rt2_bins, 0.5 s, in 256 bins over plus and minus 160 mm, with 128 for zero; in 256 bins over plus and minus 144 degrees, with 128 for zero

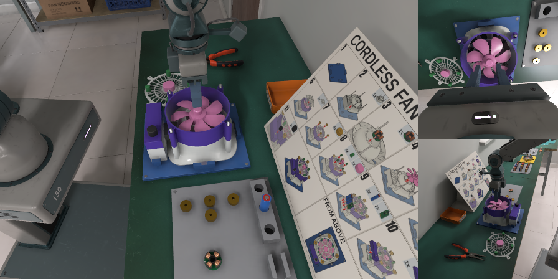R 511 100 141, 0 0 -100, 22 -98 0, 34. Camera 605 -335 542, -10 61 -78, 99 10 -5

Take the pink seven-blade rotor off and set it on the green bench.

0 128 127 117 128 128 128 177
